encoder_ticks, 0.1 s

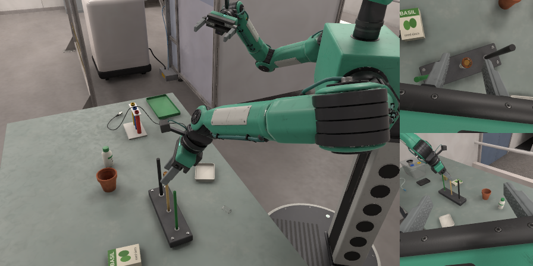R joints 49 42 -19 119 -79 60 -26, 544 -127 1225, 29 94 -17, 95 -26 18, 110. L joints -41 121 25 121 -116 46 74, 586 383 979, 55 7 -83, 11 -99 -1, 50. Torso joints 615. Camera 375 1028 1569, 15 -82 -56, -98 -18 0
2610,2527,1832,3405,1145,2732,1753,110,1586,3424,2332,3424,725,2572,2891,50,615

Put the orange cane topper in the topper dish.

2609,2527,1833,3406,1145,2731,1753,110,1573,3427,2335,3417,715,2565,2897,50,615
